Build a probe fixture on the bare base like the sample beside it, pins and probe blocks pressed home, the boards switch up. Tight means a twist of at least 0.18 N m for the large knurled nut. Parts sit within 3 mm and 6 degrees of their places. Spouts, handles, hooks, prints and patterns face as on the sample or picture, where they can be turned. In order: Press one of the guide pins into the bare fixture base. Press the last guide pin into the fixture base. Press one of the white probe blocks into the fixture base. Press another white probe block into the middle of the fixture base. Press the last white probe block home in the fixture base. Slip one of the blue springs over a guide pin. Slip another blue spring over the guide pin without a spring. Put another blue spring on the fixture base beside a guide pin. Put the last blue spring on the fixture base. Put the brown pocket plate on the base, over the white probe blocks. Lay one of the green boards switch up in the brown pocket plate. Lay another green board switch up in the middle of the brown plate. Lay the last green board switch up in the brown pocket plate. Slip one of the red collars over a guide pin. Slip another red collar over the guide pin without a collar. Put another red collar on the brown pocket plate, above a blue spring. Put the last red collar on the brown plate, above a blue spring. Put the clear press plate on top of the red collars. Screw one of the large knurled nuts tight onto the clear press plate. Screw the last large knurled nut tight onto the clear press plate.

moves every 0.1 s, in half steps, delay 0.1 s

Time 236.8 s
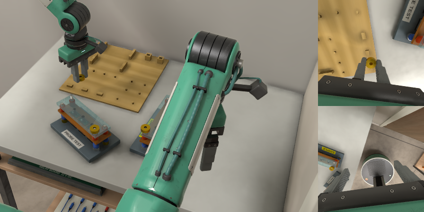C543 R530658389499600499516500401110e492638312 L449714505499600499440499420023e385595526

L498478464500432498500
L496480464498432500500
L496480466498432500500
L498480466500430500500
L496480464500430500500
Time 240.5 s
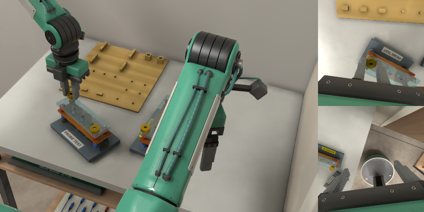C543 R530658389499600499516500401110e492638312 L447706476499600499585500447024e385602525

L498500498502612500500
L498500498502614500500
L498500498502614500500
L498500498502612500500
L498500500502612500500
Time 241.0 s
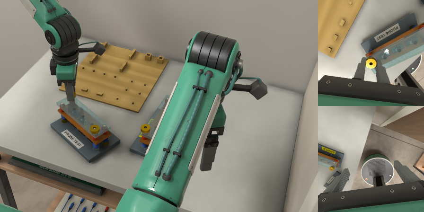C543 R530658389499600499516500401110e492638312 L447706476500600500508500400024e386600525

L498500500502612500500
L498500500502612500500
L498500500502612500500
L498500500504614500500
L498500500504612500500
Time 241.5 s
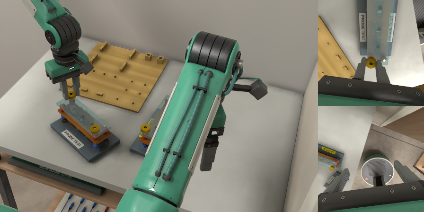C543 R530658388499600499516500401110e492638312 L447706476499600499419499442024e388599525

L498500500502612500500
L498500500502612500500e512494501
L498500500502612500500
L498500500502612500500
L498500500502612500500
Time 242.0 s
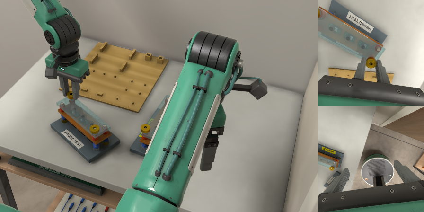C543 R530658388499600499516500401110e492638312 L448706476500600500413500550024e390598526

L500500500502612500500
L500500500502610500500
L500500500502610500500
L500500500502604500500
L500500500502566500500
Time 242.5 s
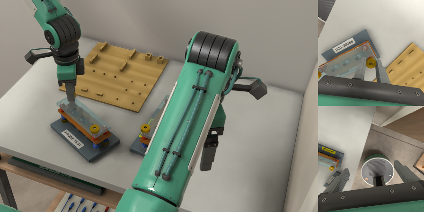C543 R529658388499600499516500401110e492638312 L448706476500600499488501599024e390597526

L500500500502524498500
L500500500502504498500
hold
L500500500502500500517
hold
